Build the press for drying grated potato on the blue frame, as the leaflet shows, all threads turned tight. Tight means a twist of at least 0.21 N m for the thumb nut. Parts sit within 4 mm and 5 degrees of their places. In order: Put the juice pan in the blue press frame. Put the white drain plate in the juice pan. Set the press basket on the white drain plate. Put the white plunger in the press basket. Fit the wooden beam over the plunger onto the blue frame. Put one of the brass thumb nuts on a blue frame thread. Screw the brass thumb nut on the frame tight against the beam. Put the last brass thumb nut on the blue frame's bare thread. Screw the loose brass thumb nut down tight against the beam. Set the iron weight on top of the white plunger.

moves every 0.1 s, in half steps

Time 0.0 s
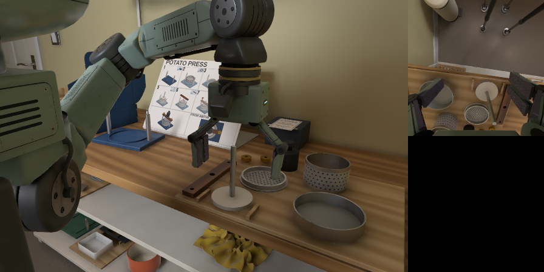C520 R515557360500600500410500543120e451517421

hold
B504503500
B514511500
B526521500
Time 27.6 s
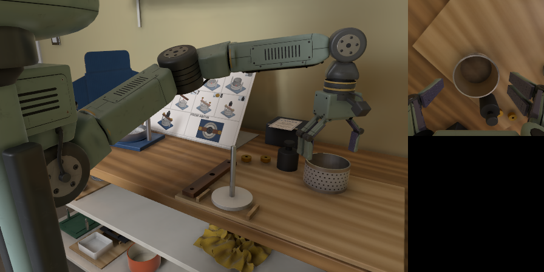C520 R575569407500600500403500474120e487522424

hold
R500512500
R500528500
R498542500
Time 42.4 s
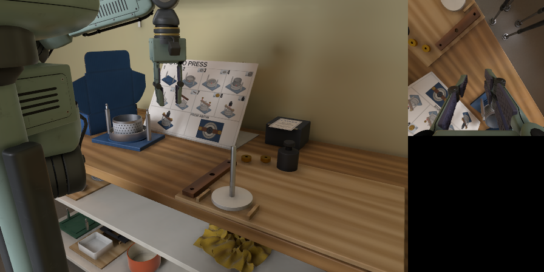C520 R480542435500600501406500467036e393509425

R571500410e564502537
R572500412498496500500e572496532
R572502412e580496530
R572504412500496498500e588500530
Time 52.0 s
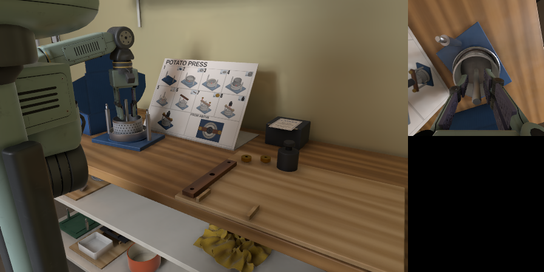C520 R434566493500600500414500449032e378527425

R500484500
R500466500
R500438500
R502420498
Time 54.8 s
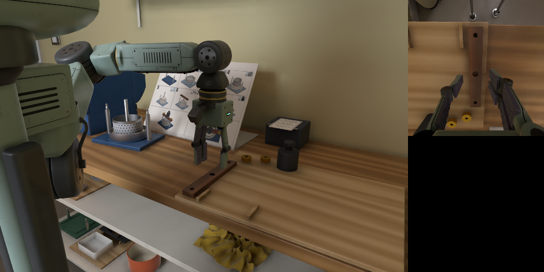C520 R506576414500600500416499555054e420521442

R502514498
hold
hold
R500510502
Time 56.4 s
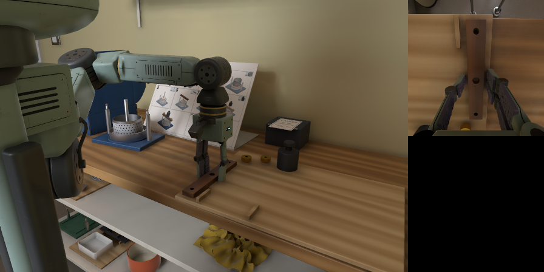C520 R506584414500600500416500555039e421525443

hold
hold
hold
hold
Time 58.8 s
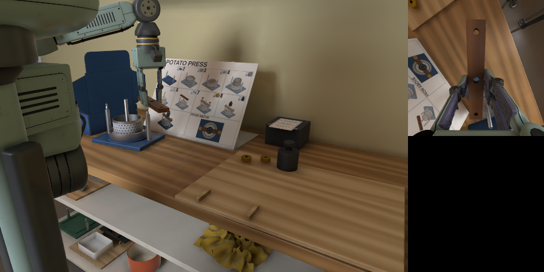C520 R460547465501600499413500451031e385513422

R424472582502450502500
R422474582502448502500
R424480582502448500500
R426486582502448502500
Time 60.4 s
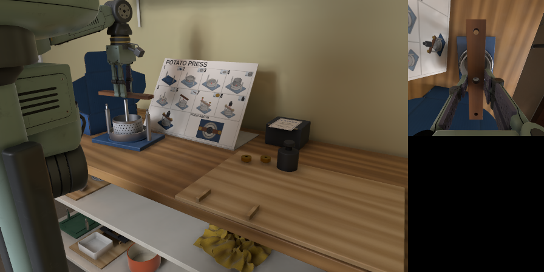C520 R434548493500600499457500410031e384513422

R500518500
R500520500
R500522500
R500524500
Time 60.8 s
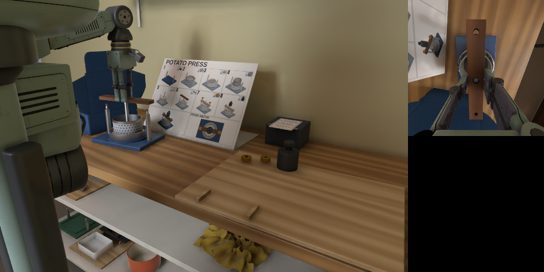C520 R434552493500600499457500410031e383515422

R500524500
R500520500
R500520500
R500522500
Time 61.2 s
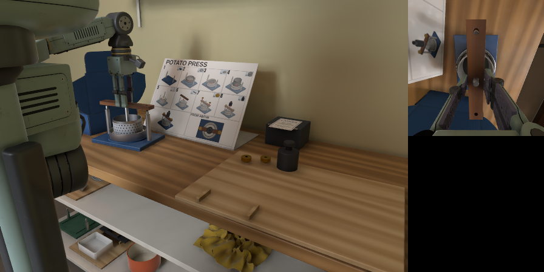C520 R434557493500600500457500410032e382517423

R500526500e494504496
R500520500
R500514500
hold
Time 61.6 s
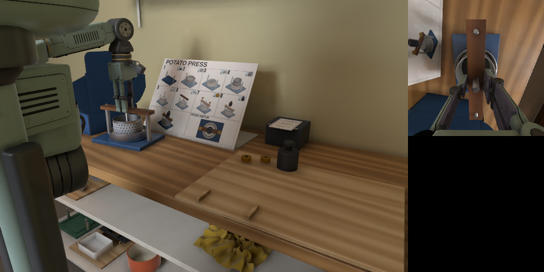C520 R434561493500600499457500410031e381518422

hold
hold
R500500500500500500516
hold
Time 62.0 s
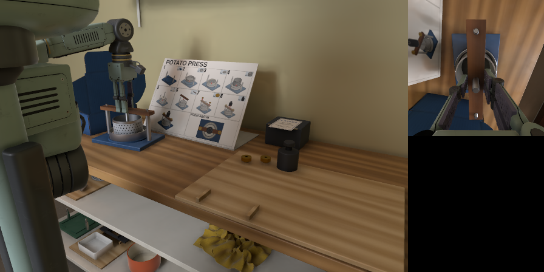C520 R434561493500600499457500410034e381518422

hold
hold
hold
hold
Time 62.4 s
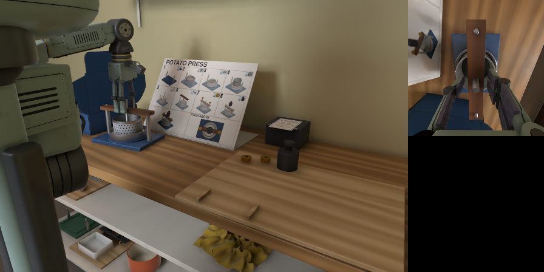C520 R434561493500600499457500410048e381518422

R500490500
R500474500
R516462491502498500500
R539460478500492500500
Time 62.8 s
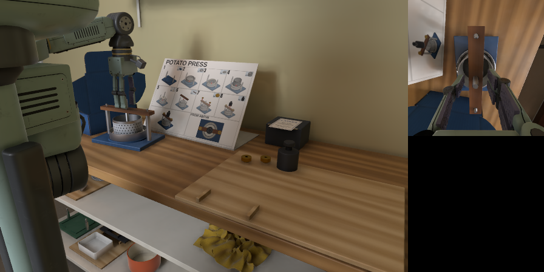C520 R436555492500600500458500409048e382516422

R568470464500486500500
R590484455500482500500e525496519
R602498449500480500500e527504523
R600506449500480500500e531500522
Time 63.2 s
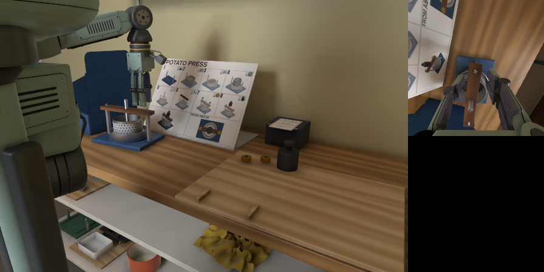C520 R454552482500600500471500404048e387514425

R603510445500478500500e538508530
R603514445500478500500e542508532
R603518447498478500500e547500528
R601518447498480500500e552504529
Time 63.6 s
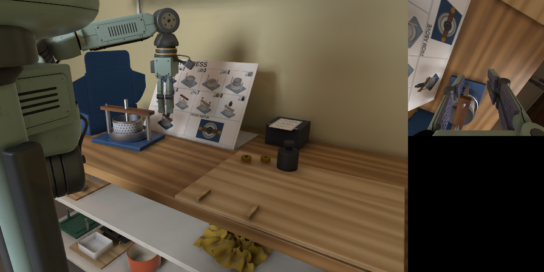C520 R475555471499600500486500401048e396514430

R601518447500480498500e558516537
R601522447500480498500
R601522447500478498500e568512531
R601522445500478500500e578520534
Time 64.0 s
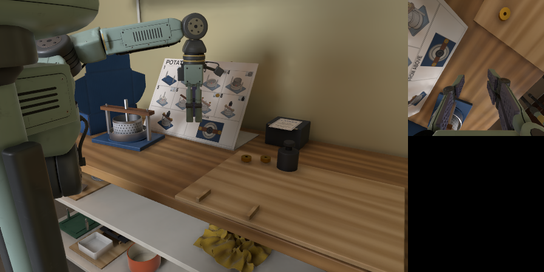C520 R496560459500600500501500400048e409516437

R601526447500480500500
R602528449500480498500
R600530449500480498500
R596534449500480498500e583524518
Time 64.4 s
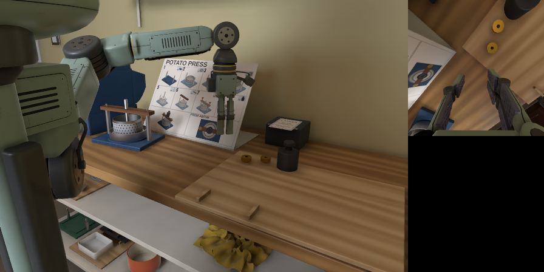C520 R517566448499600500515500401048e426517441

R590540453500482498500e583534518
R576546462500484498500e569532512
R551542473500488500500e546514504
R525534485e520512503
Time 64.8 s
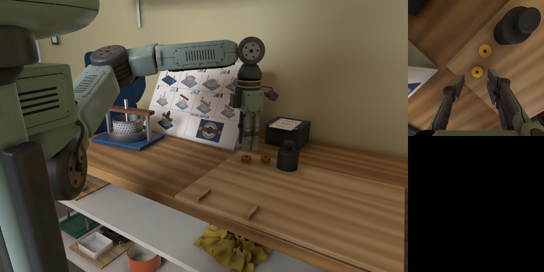C520 R530574441499600500525500403048e441523443

R508522496
R500510500500500498500
hold
hold
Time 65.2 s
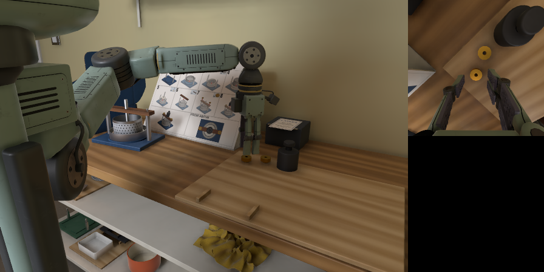C520 R531576441500600500525500403048e441524444

R500500500
R500506500
R500516500
R500526500
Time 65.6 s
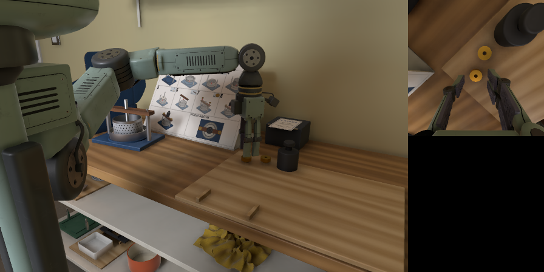C520 R531579441500600500525500403048e441525444

R500532500
R500530500
R500522500
R500512500
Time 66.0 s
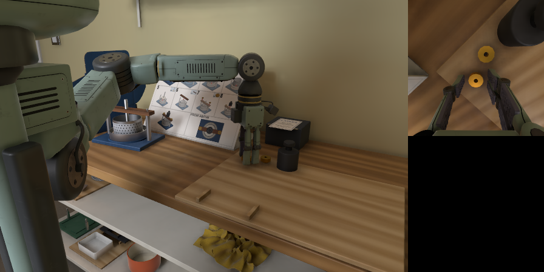C520 R531584441500600500525500403048e441527445

hold
hold
R500498500500500500469
hold
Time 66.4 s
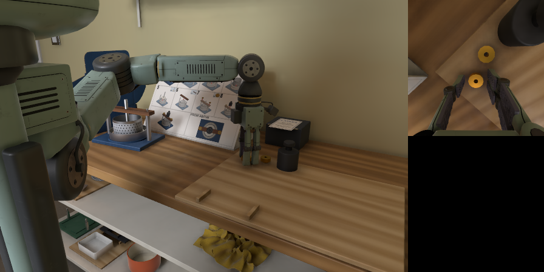C520 R531584441500600500525500403044e441528445

hold
hold
hold
hold
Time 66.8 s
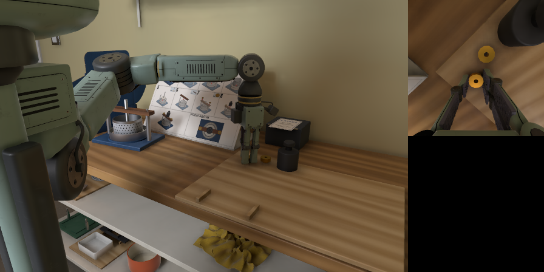C520 R531584441500600500525500403028e441528445

hold
hold
hold
hold
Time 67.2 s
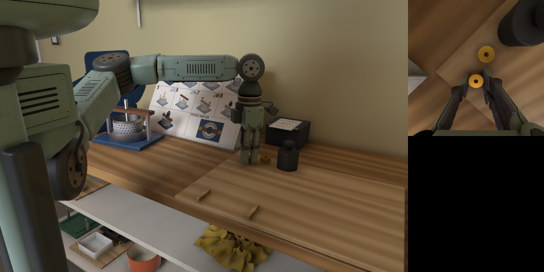C520 R531584441500600500525500403027e441528445

R500484500
R494464502
R473446513500494500500
R449438527500490500500
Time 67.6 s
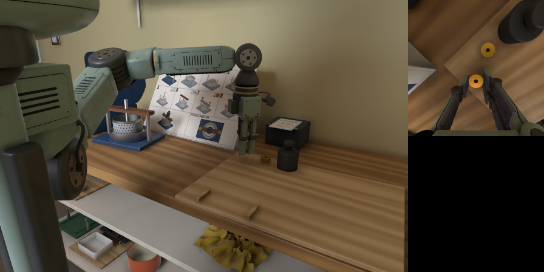C520 R528576443500600500528500404027e439525444

R428440540500486500500
R414444546500482500500
R404450549500480502500
R404452549500480502500
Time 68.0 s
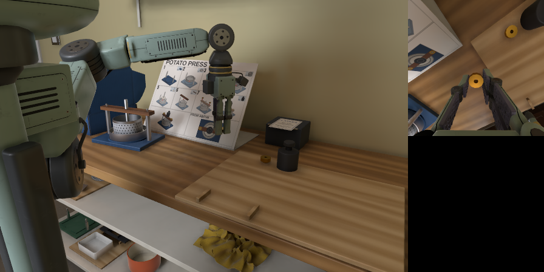C520 R510565452500600500540500408027e423520442

R404456549500480502500
R404458551500480500500
R402458551500480500500
R402458551500480502500
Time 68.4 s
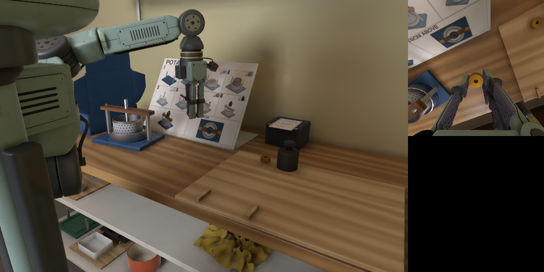C520 R490556463501600500552500415027e407517437

R402460549500480502500
R402462549500480502500
R400462551500480502500
R402464551500480502500
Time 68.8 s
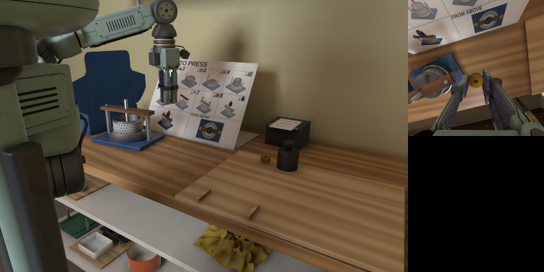C520 R469548473500600500564500423027e396515431

R404464551500480500500
R404464549500482500500
R402464551500480502500
R402466551500480502500
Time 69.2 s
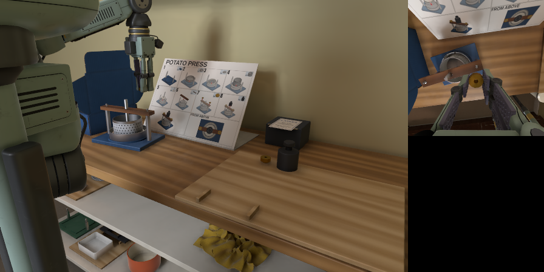C520 R449540484500600499575499434027e390514426

R400466551500480502500
R402468551502480500500
R401470553502480502500
R400476551502480502500
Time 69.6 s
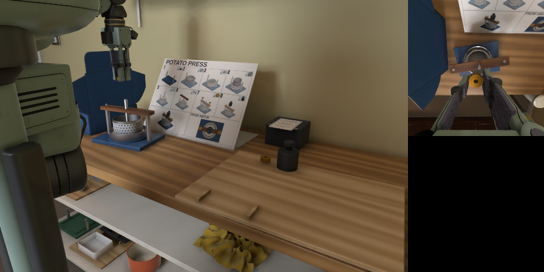C520 R428534495500600499583499445027e388512424

R408482547500480502500
R420494542500484502500
R451526527502490502500
R477558515
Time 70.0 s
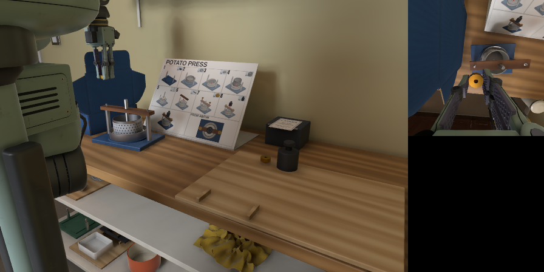C520 R414535502500600500589500454027e389513425

R494578504
R500582502
R502564500
R502538500
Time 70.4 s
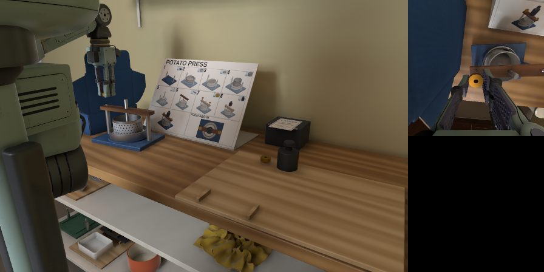C520 R414550502500600500589500454027e382520424

R500518498
hold
hold
hold
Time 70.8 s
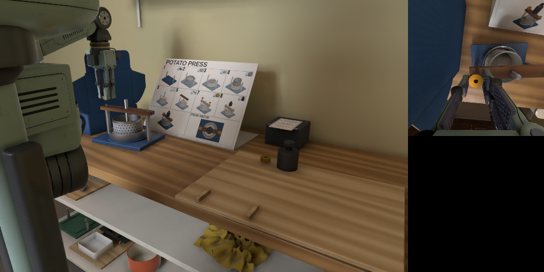C520 R414551502500600500589500454027e380521424

R502506502
R500514502
R500520500
R500518500
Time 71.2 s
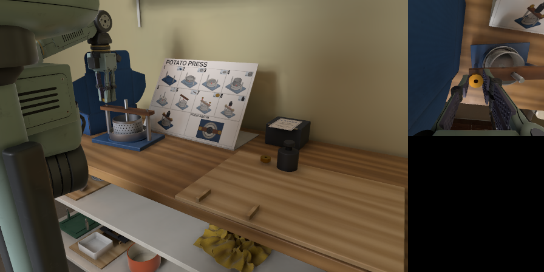C520 R414554502500600500589500453027e380522424

R500514500
R500512500
hold
hold
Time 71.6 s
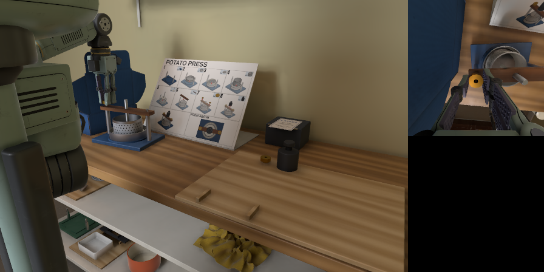C520 R414556502500600500589500454027e379523424

R500502500500544500500
R500502500500590500500
R500502500500614500500
R500502500500616500500
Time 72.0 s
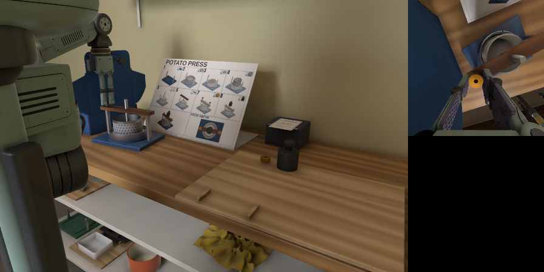C520 R414556502500600500546500411027e379525424

R500502500500618500500
R500502502500616500500e500498500
R500502502500616500500e502490498
R500502502500616500500
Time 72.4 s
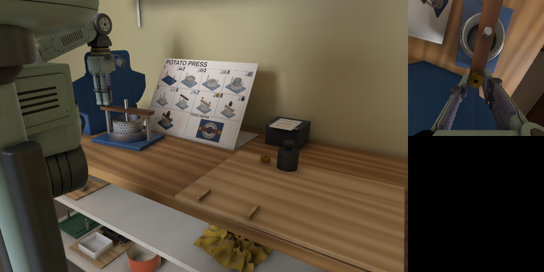C520 R414556502500600500466500406027e379525425

R500502502500616500500
R500502502500616500500e500506502
R500502502500618500500e502490496
R500502502500618500500
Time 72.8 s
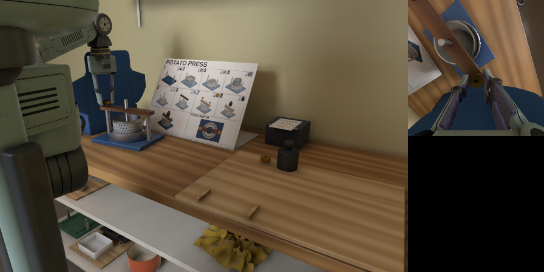C520 R414556502500600500412500452027e379525425

R500502502500614500500
R500504502500608500511
R500504502500572500500
hold
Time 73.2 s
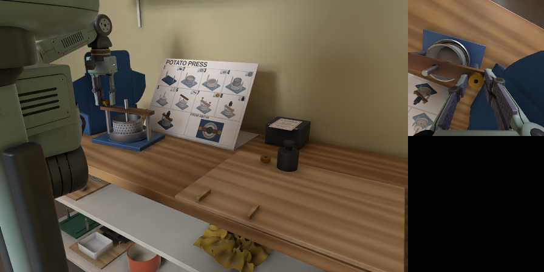C520 R414557502500600500402500521038e379527425

R500498500
R500498500500500500500
hold
hold
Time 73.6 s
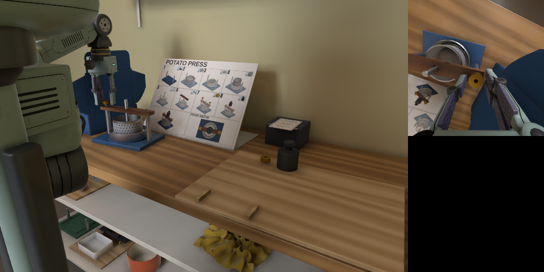C520 R414557502500600500402500522038e379527425

R500500500500452500500
R500500500500402500500
R500500500500380500500
R500500500500376500500
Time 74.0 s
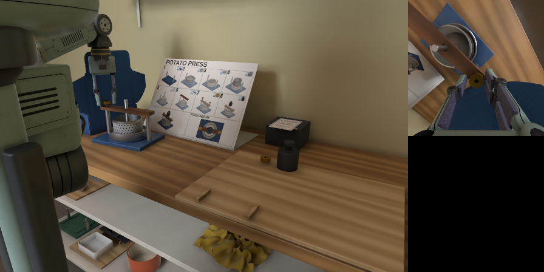C520 R414557502500600500409500458038e379525425

R500500500500378500500
R500500500500376500500
R500500500500376500500
R500500500500380500500e503476490
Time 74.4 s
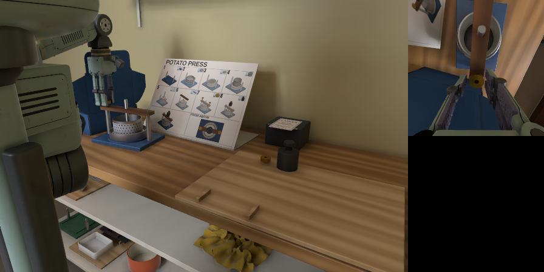C520 R414557502500600500475500403038e379522423

R500500498500378500500
R500500500500378500500
R500500500500378500500
R500500500500378500500
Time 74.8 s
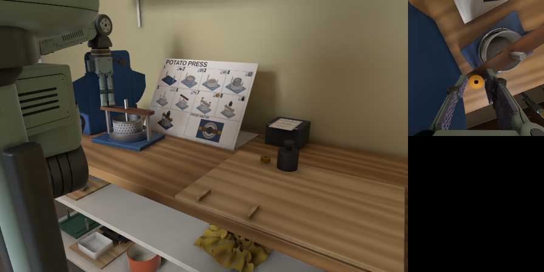C520 R414557502500600500558500418038e380517422

R500498500500378500500
R500498500500384500479e502494500
R500500500500426500500
R500502500500470500500
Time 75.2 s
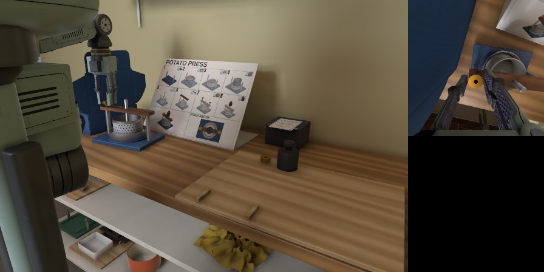C520 R414557502500600500596500471032e381516421

hold
hold
hold
hold
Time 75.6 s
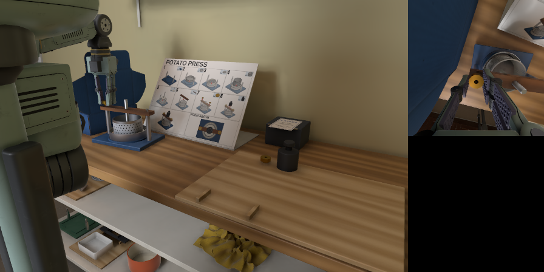C520 R414557502500600500596500472028e381515421

hold
hold
hold
R502500500500548500500
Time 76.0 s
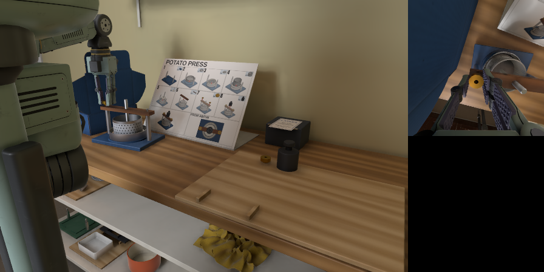C520 R414557502500600500595500469027e381515421

R502500500500598500500
R502500500500622500500
R502498500500624500500
R500498500500624500500
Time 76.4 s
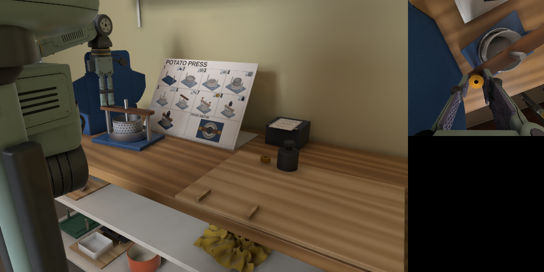C520 R414557502500600500540500408027e380519422

R500498500500624500500
R500498500500624500500
R500498500500622500500
R500500500500622500500
